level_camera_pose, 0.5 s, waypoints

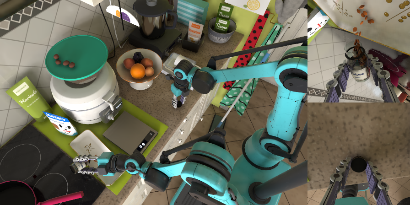R 114 923 592, 0 100 0, 85 -1 53, 34. L -321 873 257, -93 34 9, 22 75 -62, 40. Camera 1848, -1 84 54, 100 2 0
R528731398500600500585499553034 L420718314407534509522575438040

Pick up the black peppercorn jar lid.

R531711403500600500585500552025 L421718317406534508518568429031
